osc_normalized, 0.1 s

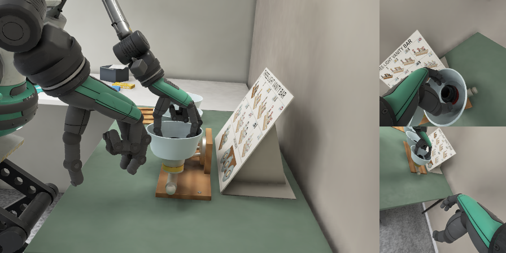R 424 -441 232, 1 -1 -100, 74 67 0, 62, tips 14 8 124, 23 85 125, 6 85 126, -10 40 66, -22 39 60. L 502 -42 147, 0 0 -100, -99 -11 0, 54, tips 15 -12 125, 23 -81 126, 6 -81 125, -10 -40 66, -21 -39 60. Base. Camera 533 -945 457, 0 95 -30, 100 2 6

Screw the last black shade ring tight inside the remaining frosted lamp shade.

[0.000, 0.000, 0.000, 0.000, 0.000, 0.000, -0.29, 0.000, 0.000, 0.000, 0.000, 0.000, 0.000, 0.000, 0.000, 0.000, 0.000, 0.000, 0.000, 0.000, 0.000, 0.000, 0.002, -0.001, -0.019, 0.000, 0.000, 0.000, 0.02, 0.001, -0.031, 0.000, 0.000, 0.026, 0.000, 0.002, 0.038, 0.000, 0.000, 0.000, 0.000, 0.000, 0.000, 0.000, 0.000, 0.000, 0.000]
